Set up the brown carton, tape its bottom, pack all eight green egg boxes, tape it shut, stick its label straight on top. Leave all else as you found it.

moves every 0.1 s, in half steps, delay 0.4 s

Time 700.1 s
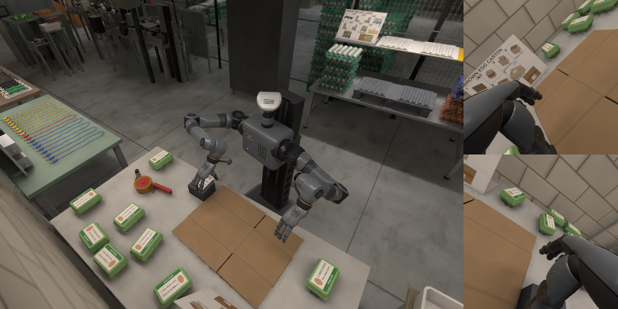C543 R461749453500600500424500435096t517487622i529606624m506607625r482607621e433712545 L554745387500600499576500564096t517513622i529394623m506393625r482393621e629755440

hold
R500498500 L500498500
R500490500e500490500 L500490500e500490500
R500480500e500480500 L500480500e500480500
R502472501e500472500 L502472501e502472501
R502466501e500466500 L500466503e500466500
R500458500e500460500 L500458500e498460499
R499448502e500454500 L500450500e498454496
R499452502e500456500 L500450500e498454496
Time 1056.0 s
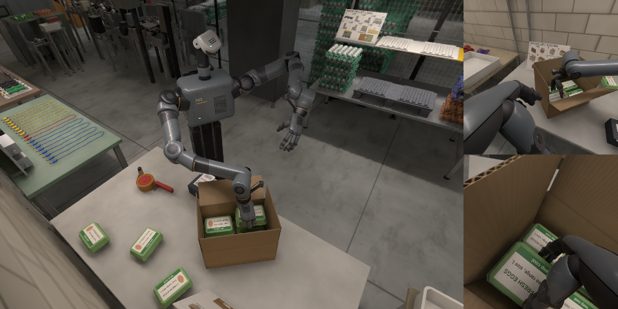C543 R514752409503589546515545412077t517503625i528597625m506597625r483595621e429689453 L553688472445583508493486599096t517513622i529395624m506393625r482393621e580639582

R463410469480500503500t500484495i502515496m500515498r499513497
R457404467476500505500t500482493i502516493m500515495r498516494
R464420475480500503500t500485493i501512493m500512494r499511495
R481458488i501508494m500509494r499510495
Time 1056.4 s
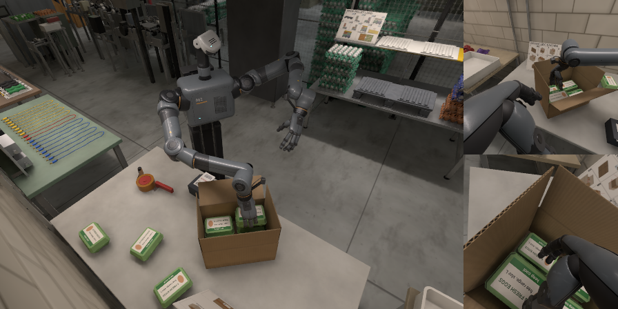C543 R515739403503589545515544412081t517498624i528596625m506597624r483597621e430682451 L553689472445583508493486599096t517513622i529395624m506393625r482393621e580639582

R495490496497498500500
hold
hold
Rt501500500
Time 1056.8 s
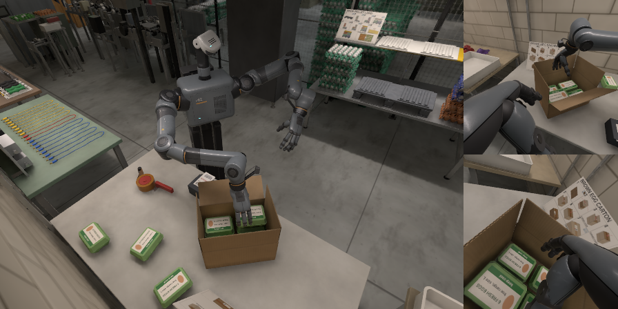C543 R507720396501595531515530406096t517478618i530614619m506615620r481614616e421676447 L553688472445583508493486599096t517513622i529395624m506393625r482393621e580639582

hold
hold
hold
hold
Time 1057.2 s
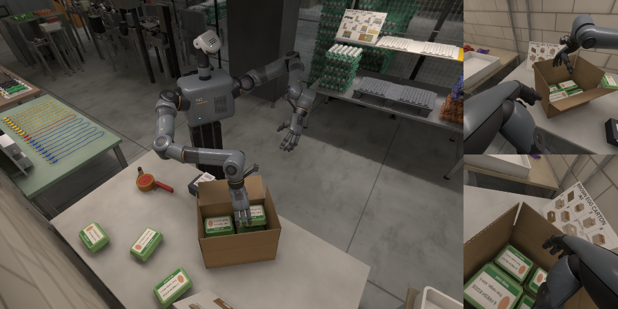C543 R506719395501596530515529406096t517474616i530618615m506619617r481619614e421675447 L553689472445583508493486599096t517513622i529395624m506393625r482393621e580639582

Rt499500500
hold
hold
hold
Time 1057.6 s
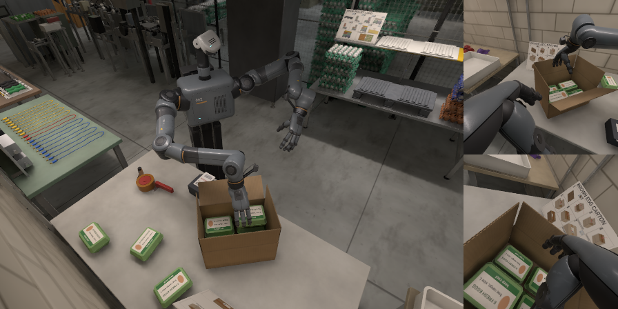C543 R506719395501595530515529406096t517474616i530618615m506620617r481619614e421675447 L553688472445583508493486599096t517513622i529395624m506393625r482393621e580639582

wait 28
R482498494504506495500t500497498i500504497m500504497r500504497e481496498
R461494485507510488500
R436480482509516479500
R419464484511520473500t500498499
R411450488509522472500
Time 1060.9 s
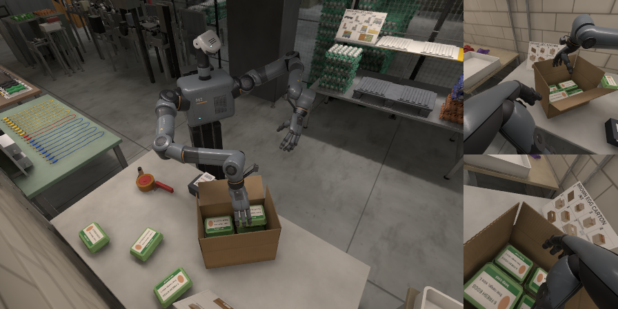C543 R506719395501595530515530406096t517474616i530618615m506620617r481619614e421675447 L553689472445583508493486599096t517513622i529395624m506393625r482393621e580639582

R410442492509522472500
R410440497509522472500e402494526
R408442498509524472500e402486533
R404446498508524473500e406488542
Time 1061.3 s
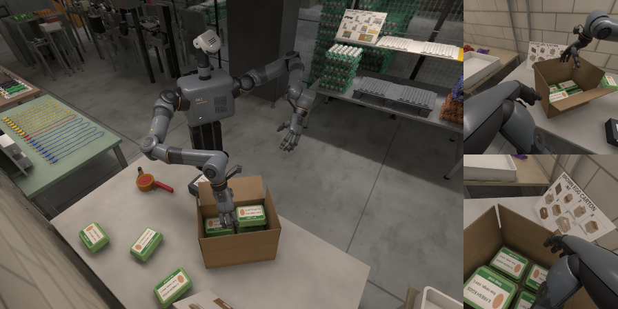C543 R492713392521591535508534406096t516470614i531622612m506623614r480623611e406676447 L553689472445583508493486599096t517513622i529395624m506393625r482393621e580639582

R400450497509522474500
R396458499508522476500
R394466500509522479500
R393476499509518482500
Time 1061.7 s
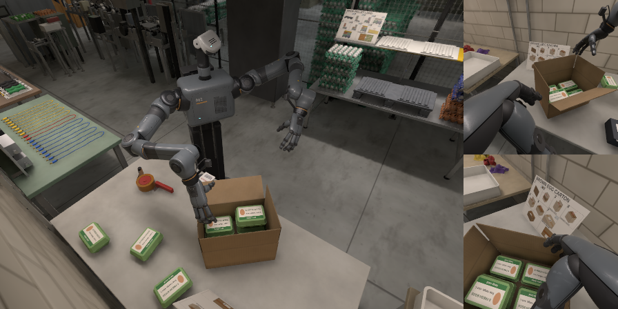C543 R473700391546582534499539408096t516470614i531622612m506624614r480623611e385675453 L553689472445583508493486599096t517513622i529395624m506393625r482393621e580639582

R393484499508516483500
R391494498508516486500
R391504498508518489500
R391514495509516492500e463476549
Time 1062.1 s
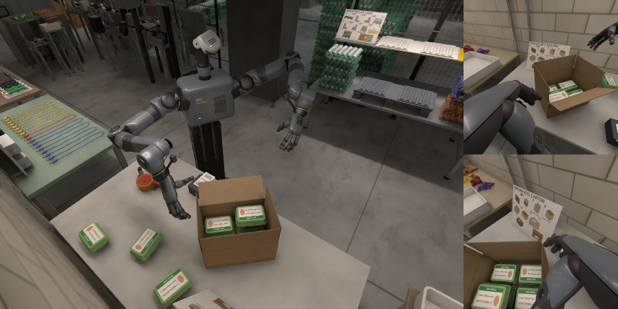C543 R451691390564571529491545411096t516470614i531622612m506624614r480623611e366672464 L553688472445583508493486599096t517513622i529395624m506393625r482393621e580639582

R395522496509512494500e471480541
R395530496508510499500
R398536495506510502500
R401540495505510504500
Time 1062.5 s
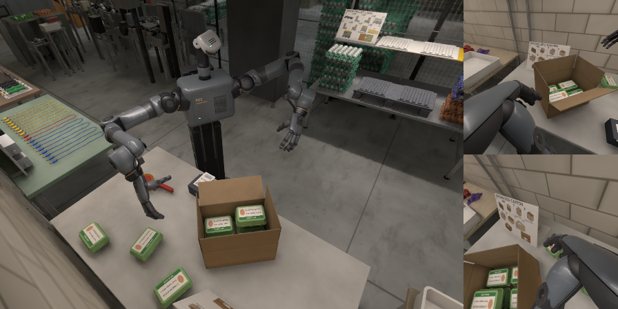C543 R428691389575562524485551415096t516470614i531622612m506624614r480623611e354668476 L553688472445583508493486599096t517513622i529395624m506393625r482393621e580639582

R404546498506508505500
R406550499507508508500
R407554497506506512500
R410556497505506514500
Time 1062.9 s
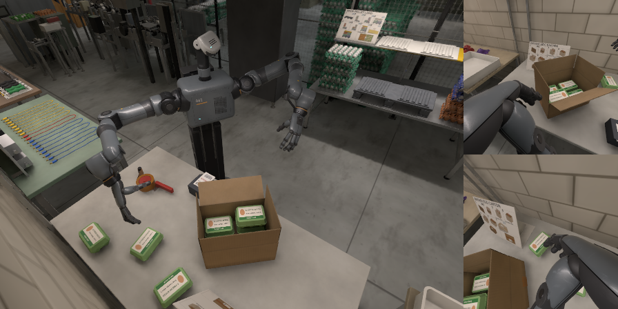C543 R405697387577560520478555420096t516470614i531622612m506624614r480623611e348665485 L553688472445583508493486599096t517513622i529395624m506393625r482393621e580640582

R412558496506506515500
R413560499505504516500
R416560499502502517500
R414562500503502520500e506508492
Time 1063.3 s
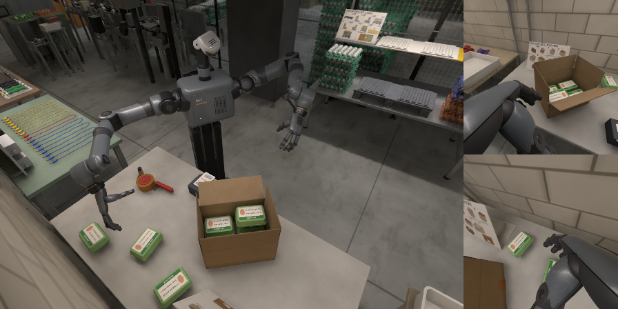C543 R384708386575564519471557423096t516470614i531622612m506624614r480623611e347667487 L553688472445583508493486599096t517513622i529395624m506393625r482393621e580640582

R416560502503502522500
R418560503501502526500
R416562504501500526500
R417562507501500528500
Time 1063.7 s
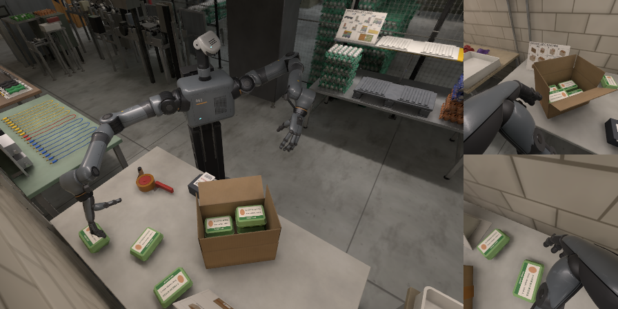C543 R365722386567572519462555426096t516470614i531622612m506624614r480623611e348670487 L553688472445583508493486599096t517513622i529395624m506393625r482393621e580640582

R417560510500500530500
R418558516499500532500
R419556521499498534500
R419548534498498536500
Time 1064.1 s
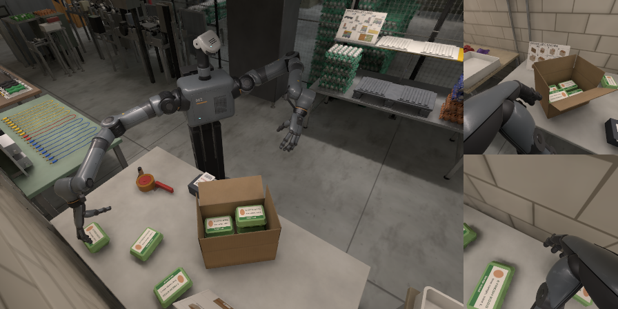C543 R346736386553582520452549427096t516470614i531622612m506624614r480623611e349673484 L553689472445583508493486599096t517513622i529395624m506393625r482393621e580639582

R425540543498498536500
R445524546498500526500
R471510541499502514500e480468533
R489502524
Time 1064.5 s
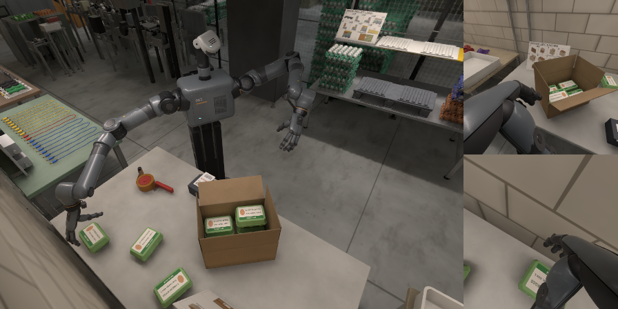C543 R327749390532593520443536426096t516470614i531622612m506624614r480623611e350677484 L553689472445583508493486599096t517513622i529395624m506393625r482393621e580639582

hold
hold
hold
hold
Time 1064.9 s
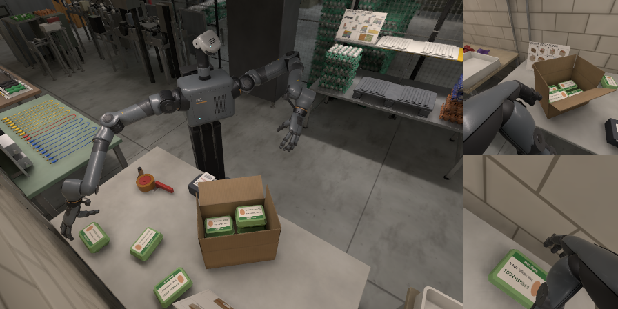C543 R316753399516597519437525426096t516470614i531622612m506624614r480623611e345673492 L553688472445583508493486599096t517513622i529395624m506393625r482393621e580639582

hold
hold
hold
hold
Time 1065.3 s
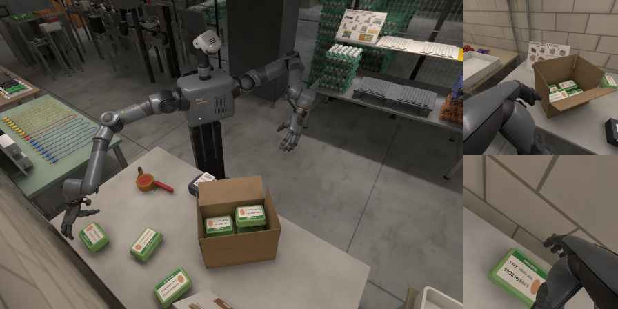C543 R317753399516597519437525426096t516470614i531622612m506624614r480623611e345672492 L553689472445583508493486599096t517513622i529395624m506393625r482393621e580639582

hold
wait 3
R500500500
hold
hold
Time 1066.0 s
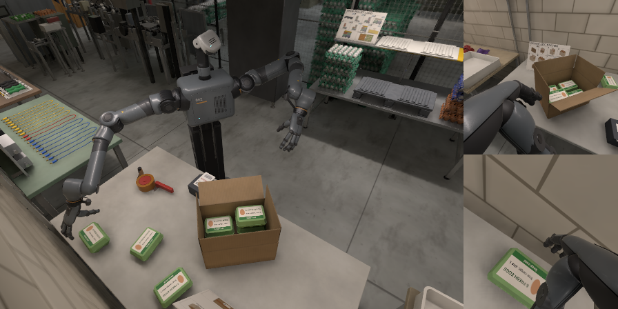C543 R317753399516597519437525426096t516470614i531622612m506624614r480623611e345672492 L553688472445583508493486599096t517513622i529395624m506393625r482393621e580639582

R500542487500502500500
R501584476
R506592479500502500500
R504574491
R502564501
R500556503
R500536500
